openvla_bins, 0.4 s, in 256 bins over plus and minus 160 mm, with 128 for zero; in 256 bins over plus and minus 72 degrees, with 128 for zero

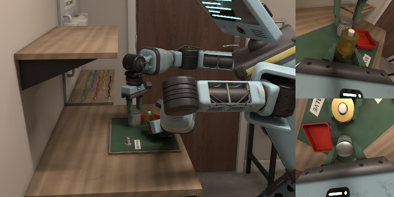R -55 58 1535, 0 96 29, -57 23 -79, 49. L 7 113 1485, -54 14 83, 82 -16 56, 49. Base. Camera 1423, 0 -96 -29

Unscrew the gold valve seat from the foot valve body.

128 128 128 128 129 128 146 128 128 128 128 128 128 91 128 128 128
